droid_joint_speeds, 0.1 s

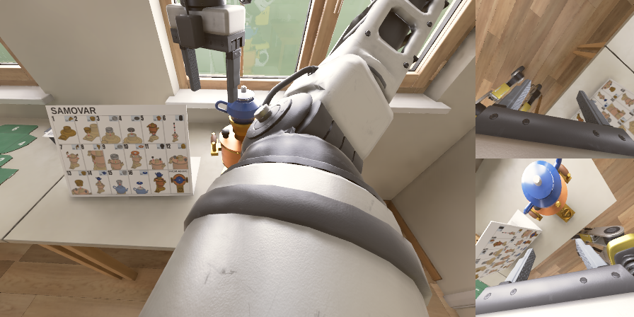R joints 44 126 -16 128 -50 98 126, 215 -377 381, 0 -1 -100, -97 25 0, 80. L joints 105 12 -93 64 -77 96 91, 524 47 306, 0 0 -100, 62 -78 0, 90. Torso joints 398. Base. Head -72 45. Camera 66 -77 524, 22 -67 -71, -95 -32 0

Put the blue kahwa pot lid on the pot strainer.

done
